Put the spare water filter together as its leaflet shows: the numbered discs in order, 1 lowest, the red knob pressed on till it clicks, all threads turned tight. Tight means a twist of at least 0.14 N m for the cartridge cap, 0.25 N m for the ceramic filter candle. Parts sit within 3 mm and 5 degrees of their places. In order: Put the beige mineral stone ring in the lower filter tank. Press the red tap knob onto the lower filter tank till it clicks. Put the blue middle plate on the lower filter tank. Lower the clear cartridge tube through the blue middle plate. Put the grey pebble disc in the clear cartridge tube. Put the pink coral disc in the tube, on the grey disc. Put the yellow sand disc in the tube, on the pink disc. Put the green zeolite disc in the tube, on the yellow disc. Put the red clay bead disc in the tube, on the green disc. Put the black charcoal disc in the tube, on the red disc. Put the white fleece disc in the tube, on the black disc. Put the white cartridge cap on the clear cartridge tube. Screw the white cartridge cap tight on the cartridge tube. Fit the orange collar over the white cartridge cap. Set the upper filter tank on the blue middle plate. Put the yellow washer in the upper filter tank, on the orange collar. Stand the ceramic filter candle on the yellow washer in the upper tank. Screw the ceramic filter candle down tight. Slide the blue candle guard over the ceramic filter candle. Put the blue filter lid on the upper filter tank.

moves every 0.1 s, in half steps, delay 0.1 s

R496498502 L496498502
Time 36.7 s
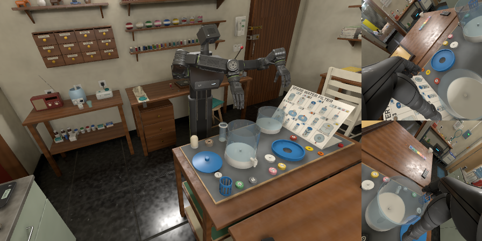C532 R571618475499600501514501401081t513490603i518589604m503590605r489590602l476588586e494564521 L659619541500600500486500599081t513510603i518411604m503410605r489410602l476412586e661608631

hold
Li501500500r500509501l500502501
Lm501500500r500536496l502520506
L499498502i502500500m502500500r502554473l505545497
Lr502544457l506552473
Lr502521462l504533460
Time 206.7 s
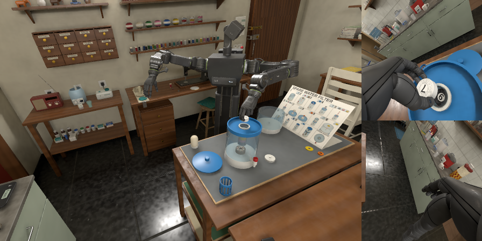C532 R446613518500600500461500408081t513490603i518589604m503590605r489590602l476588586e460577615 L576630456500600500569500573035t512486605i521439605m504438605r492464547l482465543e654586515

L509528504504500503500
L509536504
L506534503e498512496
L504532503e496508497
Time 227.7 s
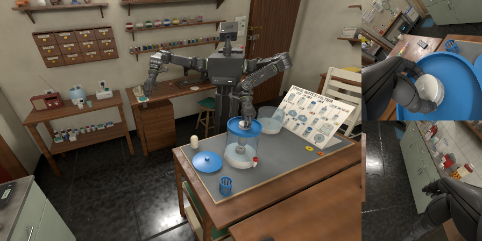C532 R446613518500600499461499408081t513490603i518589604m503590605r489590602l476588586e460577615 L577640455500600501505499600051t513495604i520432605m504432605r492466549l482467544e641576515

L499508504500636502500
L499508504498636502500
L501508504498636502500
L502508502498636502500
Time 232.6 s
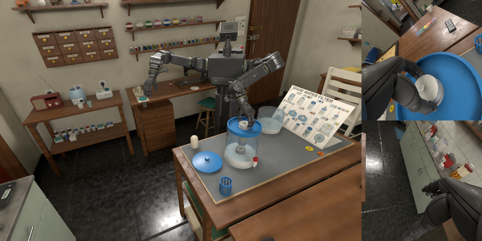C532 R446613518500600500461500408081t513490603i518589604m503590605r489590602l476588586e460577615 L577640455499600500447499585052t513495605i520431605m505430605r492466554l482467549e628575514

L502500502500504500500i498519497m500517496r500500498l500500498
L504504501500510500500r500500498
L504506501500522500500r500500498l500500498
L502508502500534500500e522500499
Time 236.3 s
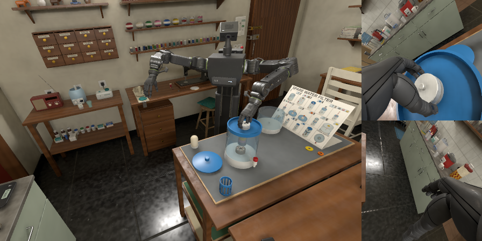C532 R446613518500600500461500408081t513490603i518589604m503590605r489590602l476588586e460577615 L577641456502600502571497571063t512499604i520423605m505423605r491467553l481467548e652582515

L501496496496366503500l500500501
L503496495496364501500l500500501e412484488
L503496495498364498500r500500501
L502496500498372498500e379476496
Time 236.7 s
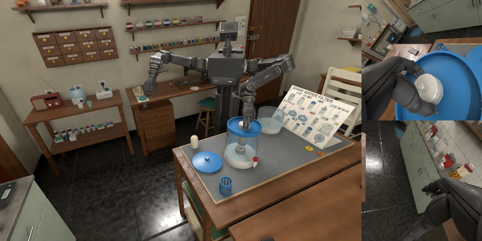C532 R446613518500600500461500408081t513490603i518589604m503590605r489590602l476588586e460577615 L577641456499600502506498600063t512499604i520423605m505423605r492467555l482467550e644578515

L502496502498406498500
hold
hold
hold
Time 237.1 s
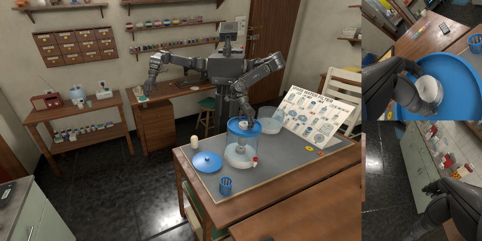C532 R446613518500600500461500408081t513490603i518589604m503590605r489590602l476588586e460577615 L577640455499600500452499588063t512499604i520423605m505423605r492467555l482467550e630575514

L502500502500496500500
L502500502
hold
Lt500496500i499503500m500503500
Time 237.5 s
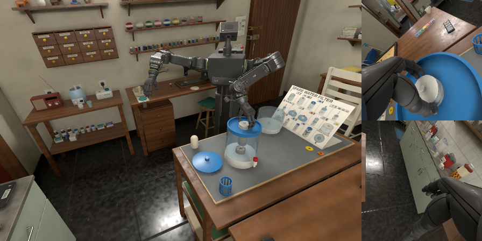C532 R446613518500600500461500408081t513490603i518589604m503590605r489590602l476588586e460577615 L577640455499600500449499586063t512499604i520423605m505423605r492467555l482467550e628575514

Lt500493500i499506500m500505500
Li500506500m500505500
Lt500499500i500505500m500505500
Li500505500m500505500
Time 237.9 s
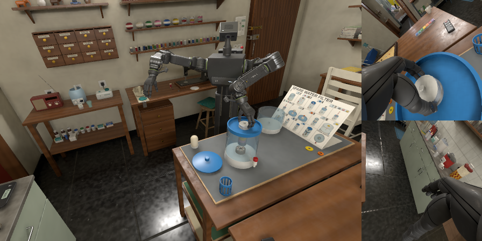C532 R446613518500600500461500408081t513490603i518589604m503590605r489590602l476588586e460577615 L577640455499600500449499586056t513496604i520428605m505427605r492467555l482467550e628575514

Li500505500m500505500
Lt500497500i500501500m501500500
Lt501483500i500505500m500505499r500500499l500500499
Lt502469497i499511499m500511498r500500498l501500498
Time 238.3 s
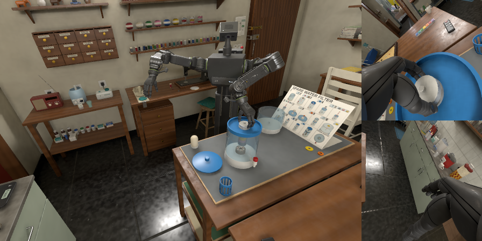C532 R446613518500600500461500408081t513490603i518589604m503590605r489590602l476588586e460577615 L577640455499600500449499586054t513498604i520431605m505430605r492467555l482467550e628575514

Lt502461492i498517497m499516496r500500497
L502500502500502500500t502463492m499517496l501500498
L502502502500508500500i498518497m500518496r500500498l501500498
L505504503500516500500r500500498
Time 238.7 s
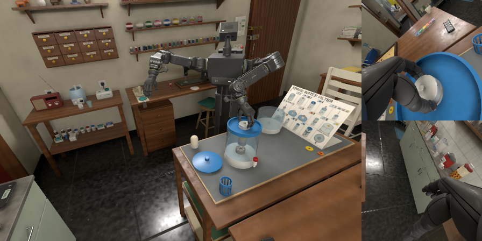C532 R446613518500600500461500408081t513490603i518589604m503590605r489590602l476588586e460577615 L576640455499600500449499586050t513494605i520431605m505430605r492467553l482467548e628575514

L503506504500528500500r500500498l500500498e516498501
L503510504500544500500
L501510504500572500500r500500498l500500498
L501510504500598500500e586528499
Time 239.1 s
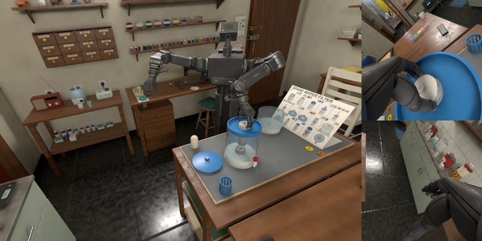C532 R446613518500600500461500408081t513490603i518589604m503590605r489590602l476588586e460577615 L576640455499600500461500592050t513494605i520431605m505430605r492467551l482467546e631574514

L501508504500618500500e596538501
L501508504500628500500r500499498l500499499e591540504
L501508504500632500500
L499508504500634502500
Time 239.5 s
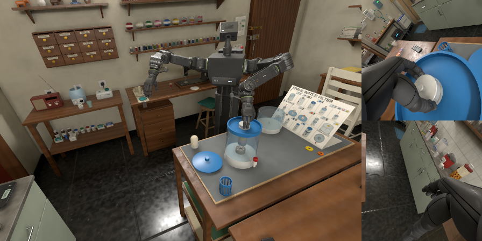C532 R446613518500600500461499408081t513490603i518589604m503590605r489590602l476588586e460577615 L576641456500600501517499599050t513493605i520431605m505430605r492467549l482467544e645577515

L499508504498634502500
L501508504498634502500
L503508504499634504500
L501508504501634504500
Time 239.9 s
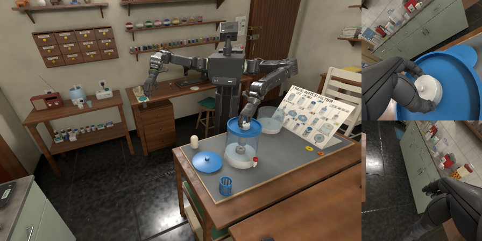C532 R446613518500600499461499408081t513490603i518589604m503590605r489590602l476588586e460577615 L576641456502600501578497562050t512494605i519432605m505430605r492466548l482466544e652586515

L501508504501634504500e421554475
L501508506501628504500e395540475
L499508506501596504500e404522481
hold
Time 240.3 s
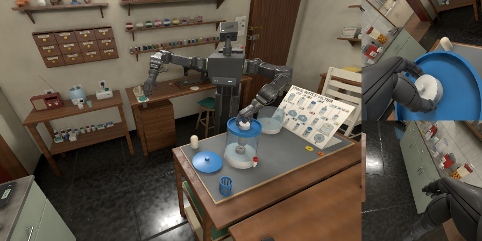C532 R446613518500600499461499408081t513490603i518589604m503590605r489590602l476588586e460577615 L576641457502600500600498496050t513494605i520432605m505431605r492466548l482466544e644595511

hold
hold
L501508504500504500500
hold
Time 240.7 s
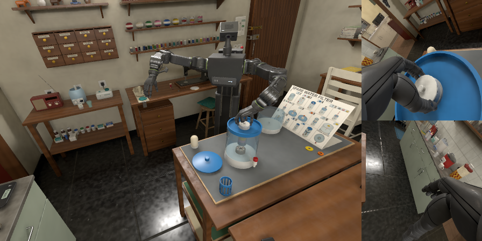C532 R446613518500600500461500408081t513490603i518589604m503590605r489590602l476588586e460577615 L576641457501600500596499472050t513494605i520432605m505431605r492466548l482466544e637596510

hold
L501502504t501471495i499513498m500512497r500499500l500499499
L500496502500500502500t500490500i500504500m500504500l500499500
L500496502500492502500t500501500i500499500m500499500r500501500l500500501
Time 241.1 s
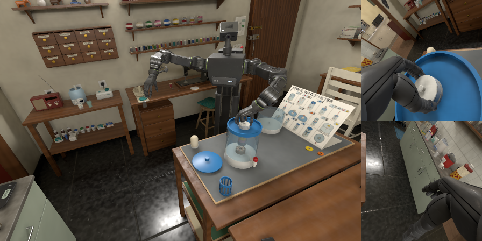C532 R446613518500600500461500408081t513490603i518589604m503590605r489590602l476588586e460577615 L576641457501600500596499471050t513495605i520432605m505431605r492466548l482466543e637596510

L500496502500484502500t500501500m500499500r500501500l500501501
L500498502500472500500t500501500i500498500m500498500l500501500
L502498500500456500500t501501500i500497500m500498500
L502498500500430500500t501504500i500493500m500495500r500500501l500500501
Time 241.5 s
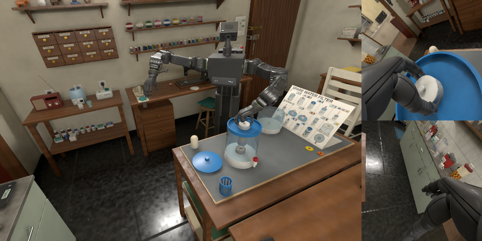C532 R446613518500600500461500408081t513490603i518589604m503590605r489590602l476588586e460577615 L576641457500600500598500478055t512498604i520431605m505429605r492466548l482466544e639596510

L504498499500402500500i500493500m500494500r500500502l501501502e571468518
L502498502500384502500t500501500r500500504l501501504
L501498504499376504500t500498500e546432523
L499498504499374504500l500500503
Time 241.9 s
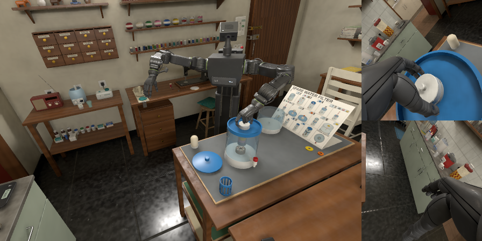C532 R446613518500600500461500408081t513490603i518589604m503590605r489590602l476588586e460577615 L576641456502600501597498524065t513501604i520423605m505424605r492467550l482467546e650591513

L499498504499372504500r500500502l500500502e490432512
L498496500499372504500t499499500
L500496498498370502500r500500502l500500502e443446502
L501496496496368503500l500500501
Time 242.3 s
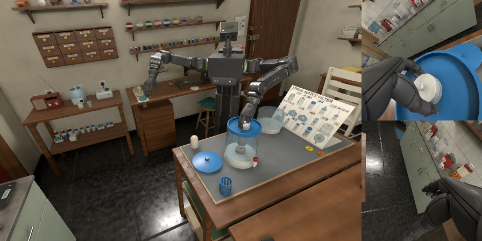C532 R446613518500600500461500408081t513490603i518589604m503590605r489590602l476588586e460577615 L576641456501600502559498581064t513499604i520423605m505423605r492467553l482467549e651580516

L503496495496368501500r500500502e405464493
L505496495496368499500
L504496497498374498500
L502496502498408498500
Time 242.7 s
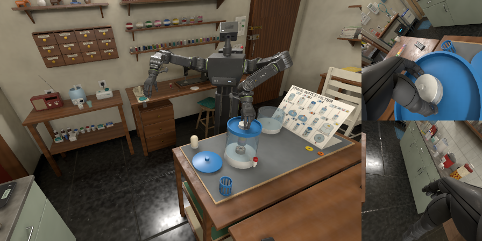C532 R446613518500600500461500408081t513490603i518589604m503590605r489590602l476588586e460577615 L576641455499600501492499600063t512499604i520423605m505423605r492467555l482467550e639574515

L500496502498446498500
L503498504
hold
hold
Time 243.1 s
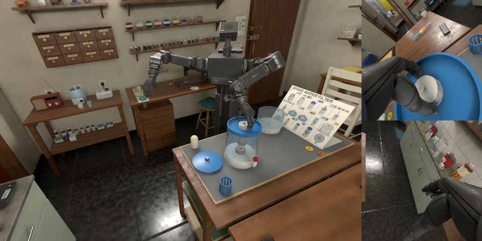C532 R446613518500600500461500408081t513490603i518589604m503590605r489590602l476588586e460577615 L576640455499600499454500589063t512499604i520423605m505423605r492467555l482467550e629574514

hold
Lt500497500i500503500m500503500
Lt500495500i500505500m500505500
Lt500495500i500505500m500505500
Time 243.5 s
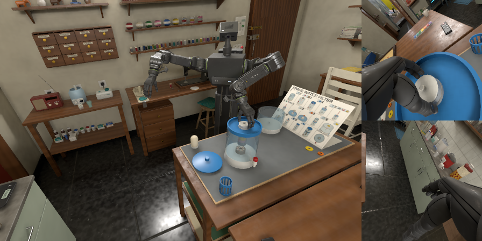C532 R446613518500600500461500408081t513490603i518589604m503590605r489590602l476588586e460577615 L576640455500600499453500588061t512498604i520424605m505424605r492467555l482467550e629574514

Lt500499500i500505500m500505500
Lt500501500i500505500m500505500
Li500505500m500502500
Lt500493500i500502500m500502500
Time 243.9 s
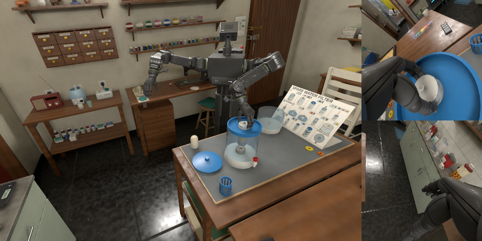C532 R446613518500600500461500408081t513490603i518589604m503590605r489590602l476588586e460577615 L576640455500600499453500588055t512497604i520430605m505429605r492467555l482467550e629574514

Lt501478499i499507500m500507499r500499498l500500499
Lt502466495i499513499m500514497r500500497l501500498
Lt503463492i499517497m500517495
Li499519497m500518495r500500498l501500498
L502502502500508500500r500500498l500500498
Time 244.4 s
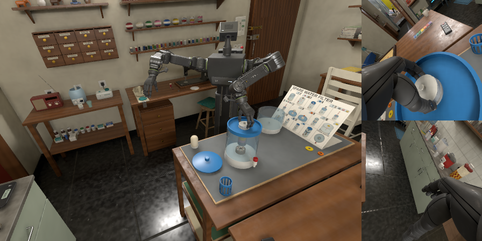C532 R446613518500600500461500408081t513490603i518589604m503590605r489590602l476588586e460577615 L576640455500600500453500588051t513493605i520431606m505430605r492466553l483467548e629574514

L503504504500516500500i498518497r500500498e509498502
L503508505500530500500r499500498l500500498
L503510505500542500500
L503510505502570500500r500500498l500499498e565518499
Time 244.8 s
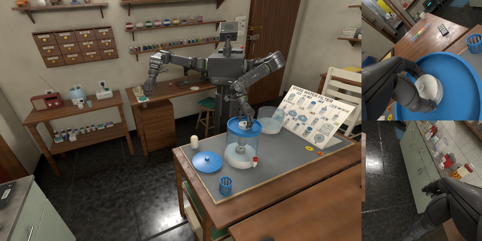C532 R446613518500600500461500408081t513490603i518589604m503590605r489590602l476588586e460577615 L576641455500600499459500591050t513493605i521431605m506430605r492466551l482467546e631574514

L501510504502598500500
L501508504500618500500
L501508506500626500500t501465492m499519496r500499499l500499499
L501508506500630502500
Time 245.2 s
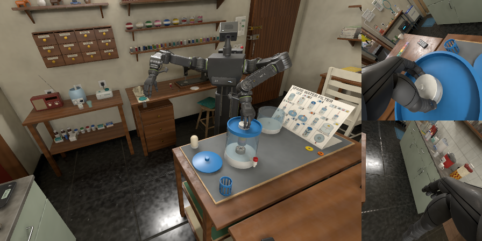C532 R446613518500600499461500408081t513490603i518589604m503590605r489590602l476588586e460577615 L576641456500600500504500600050t513493605i520430605m506429605r492466549l482466544e642576515

L501508506500630502500
L503508504498630502500
L504508501498630502500t504465492r499499499l500499499
L504508501498630502500e484572483
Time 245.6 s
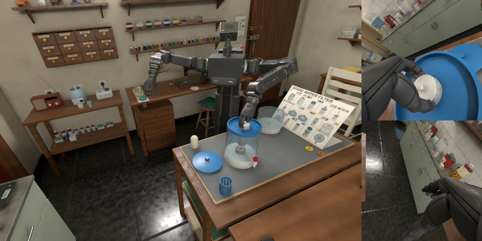C532 R446613518500600500461500408081t513490603i518589604m503590605r489590602l476588586e460577615 L576641457501600501568498574050t511493605i520431605m505429605r492466548l482465544e652584515

L502508502501632504500e453566479
L503510504501632504500e421550475
L501508506501626504500e394540473
L501508506501594504500e408528482
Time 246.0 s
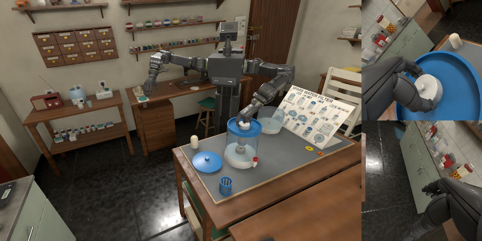C532 R446613518500600499461499408081t513490603i518589604m503590605r489590602l476588586e460577615 L576641457502600500599498512050t514493605i520431605m505430605r491465547l481464543e648594512

Le441518492
hold
hold
hold
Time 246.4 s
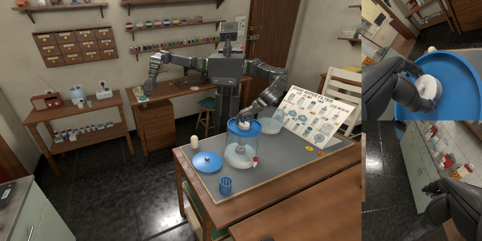C532 R446613518500600500461500408081t513490603i518589604m503590605r489590602l476588586e461577615 L576641457500600500596500473050t514493605i520431605m505430605r491465547l481464543e638596510

hold
L501502504t500472495i499513498m500513497r500499500
L501498504t500490500i500505500m500505500
L500498502502494500500t500501500i500499500m500499500r500501500
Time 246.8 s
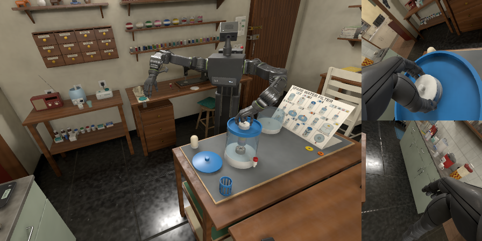C532 R446613518500600500461500408081t513490603i518589604m503590605r489590602l476588586e460577615 L576641457500600500596500472050t513494605i520431605m505430605r491465547l481464543e637596510

L500498502500484500500t501501500i500498500r500501500
L500500502500472500500t501501500i500498500m500498500
L500500502500458500500t501501500i500497500m500498500
L500498502500432500500t500504500i500495500m500494500r500500501l500501501e560478514
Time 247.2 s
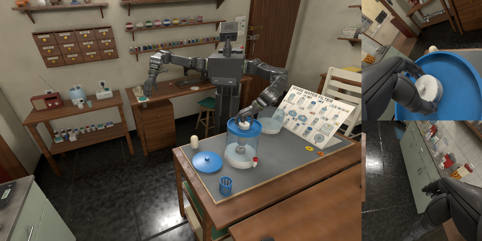C532 R446613518500600500461500408081t513490603i518589604m503590605r489590602l476588586e460577615 L576641457500600500598500478055t513497604i520429605m505429605r491465547l481464543e640596510

L502498502500406500500t500504500i500494500m500494500r500502502l501502504
L502498502500388502500t499502500m500496500r500501505l500501503
L500498502499380504500t500499500l501501504e546436523
L500498502499376504500l500501503
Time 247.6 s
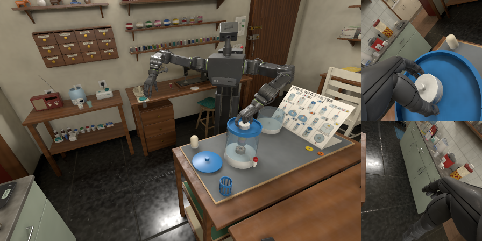C532 R446613518500600500461500408081t513490603i518589604m503590605r489590602l476588586e460577615 L576641456502600501597498523065t513501605i520423605m505423605r491467550l482466546e650591513

L500498502499376504500r500500502l501501503e495432513
L498496502499376504500t500499500r500500502e477448507
L500496500499376504500e460474496
L502496498498374502500m501500500r500500502l500500501
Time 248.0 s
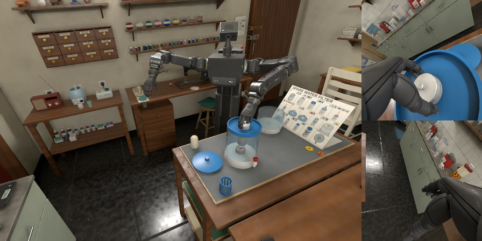C532 R446613518500600500461500408081t513490603i518589604m503590605r489590602l476588586e460577615 L576641457501600502562498579064t513499604i520423605m505423605r491466553l482467549e652581516

L501496496496372501500
L501496496496372499500e400480488
L502496498498378498500
L502496500498410498500
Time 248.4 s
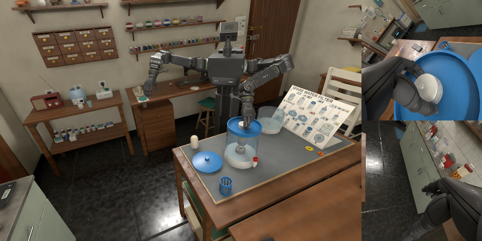C532 R446613518500600500461500408081t513490603i518589604m503590605r489590602l476588586e461577615 L576641456499600501498499600064t513499604i520423605m506423605r491466555l482467550e642578514

hold
L503498504
L505498503500492500500
hold
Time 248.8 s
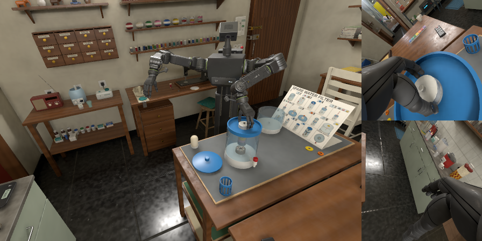C532 R446613518500600500461500408081t513490603i518589604m503590605r489590602l476588586e460577615 L576641455499600500461500592064t513499604i520423605m506423605r491466555l482467550e632576514

hold
Lt499497500i500503500m500503500
Lt499495500i500505500m500505500
Lt500495500i500505500
L502500502t501500500i500505500m500505500
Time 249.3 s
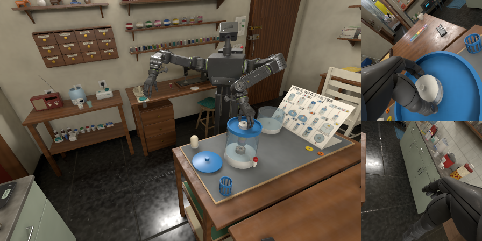C532 R446613518500600500461500408081t513490603i518589604m503590605r489590602l476588586e460577615 L576641456499600500459500591059t512497604i520425605m506425605r491466555l482467550e632576514

Lt500501500i500505500m500505500
Li500505500m499500500
Lt501480499i499508500m499507499r500500499l500500499
Lt503460492i498516498m499516496r500500498l501500498
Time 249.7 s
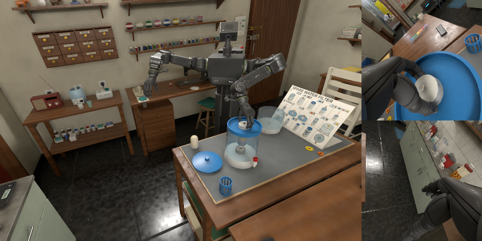C532 R446613518500600500461500408081t513490603i518589604m503590605r489590602l476588586e460577615 L576641455499600500459500591055t513497604i520430605m505429605r491466555l482467550e632577514

Lt505448482i498524495m500524493
L502504502500508500500r500500498l501500498
L503510504500516500500t505450481i498527494m500526492r500500498l501500498e508500500
L503516504500530500500r500500498e518502500
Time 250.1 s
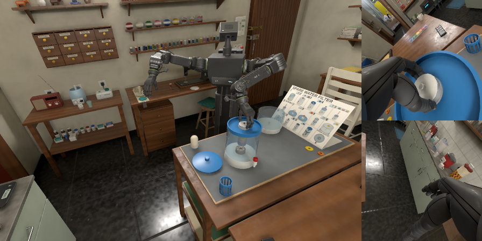C532 R446613518500600500461500408081t513490603i518589604m503590605r489590602l476588586e460577615 L576641456499600500461500592050t513493605i521430605m505430605r492467553l482467548e632577513

L503520504500542500500r500500498l500500498e529506500
L503520504502566500500e553520499
L501520504502588500500r500500498l500500498e571534500
L501520504502604500500
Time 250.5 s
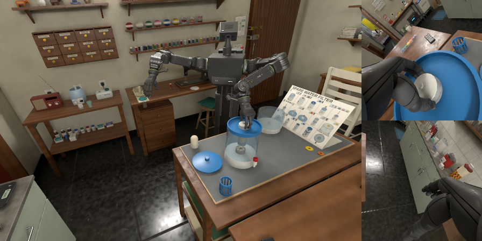C532 R446613518500600499461499408081t513490603i518589604m503590605r489590602l476588586e460577615 L576641456499600500486500599050t512492605i522430605m505429605r492467551l482467546e637576514

L501520504500610500500m499526492r500499498l500499498
L501518504500614500500
L501518504500612500500
L501518504500602500500
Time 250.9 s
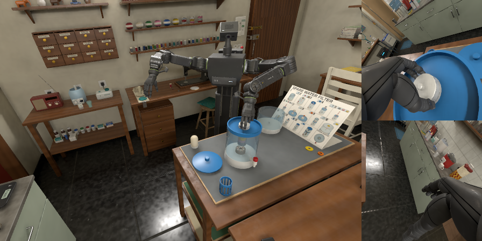C532 R446613518500600499461499408081t513490603i518589604m503590605r489590602l476588586e461577615 L576642456500600501544499590049t511491604i522430605m503429605r492466549l482466544e649582515

L502518502500590502500r500499499l500499499
L500516502500582502500
L500516502500580502500e496544493
L501516504500578502500
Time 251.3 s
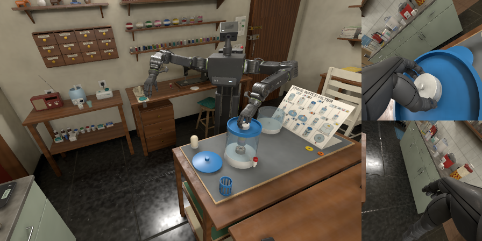C532 R446613518500600499461499408081t513490603i518589604m503590605r489590602l476588586e461577614 L576642456500600501581499558049t515492605i522430605m503430604r492465548l482465543e653588515

L501516504500578500500r499499499
L499516504500578500500
L499518506500574500500
L499516506500554502500
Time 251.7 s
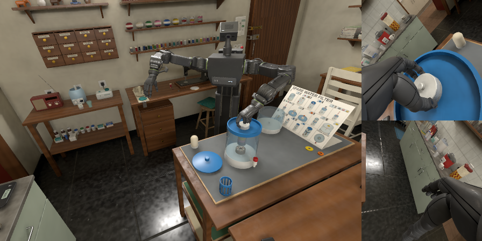C532 R446613518500600499461499408081t513490603i518589604m503590605r489590602l476588586e461577615 L576642456501600500598499521049t515492605i522430605m503430604r491464547l482465543e651594513

hold
hold
hold
hold
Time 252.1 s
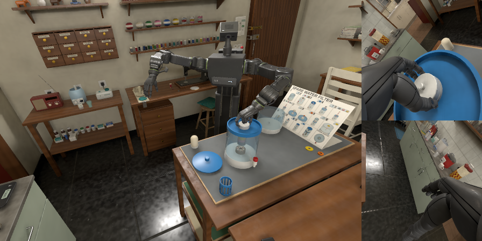C532 R446613518500600500461499408081t513490603i518589604m503590605r489590602l476588586e461577615 L576642457499600500600501504049t516493605i521431605m503431604r491464547l482465543e647597512

L501516504502504500500
hold
hold
hold
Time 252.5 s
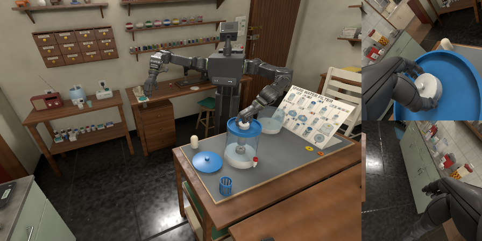C532 R446613518500600500461499408081t513490603i518589604m503590605r489590602l476588586e460577615 L576642457499600500600501503049t516493605i521431605m503431604r491464547l482465543e647597512

L503508504t502453483i497524495m502522494
L503500504t500461489i497520497m502518496
L503500504t499469494i497516498m502514498
L503500504t498476496i498513499m502511499
Lt498479497i498511499m502510499
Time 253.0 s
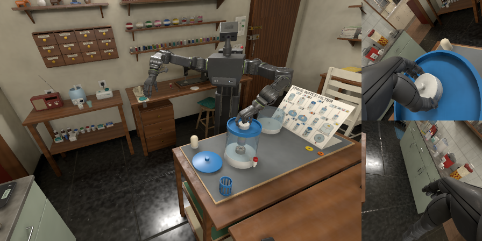C532 R446613518500600500461500408081t513490603i518589604m503590605r489590602l476588586e460577615 L576642457500600501600500502050t516493605i521430605m503430605r491464547l482465543e647597512

Lt498482498i499510499m502509499
Lt499484499i498509499m501508499
Lt499485499i499508499m501507499
Lt500488499i499506499m501506499
